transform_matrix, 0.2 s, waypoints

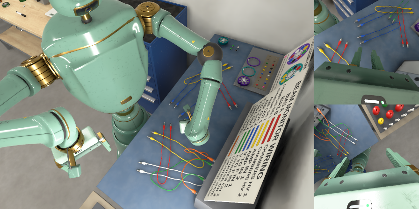R 419 -224 405, 0 0 -100, 0 -100 0, 110. L 389 196 148, -58 34 -74, 49 87 1, 28. Base. Camera 749 -115 993, -52 23 -82, 55 83 -11
right matrix: 1.000 0.000 -0.001 0.419 0.000 -1.000 0.001 -0.224 -0.001 -0.001 -1.000 0.405; gripper: 0.110
left matrix: -0.653 0.491 -0.577 0.389 0.356 0.871 0.338 0.196 0.669 0.015 -0.743 0.148; gripper: 0.028
base: 0.000 0.000 0.000

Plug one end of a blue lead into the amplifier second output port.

right matrix: 1.000 0.000 -0.001 0.419 0.000 -1.000 0.000 -0.223 -0.001 0.000 -1.000 0.405
left matrix: -0.700 0.348 -0.624 0.380 0.250 0.937 0.243 0.202 0.669 0.015 -0.743 0.143
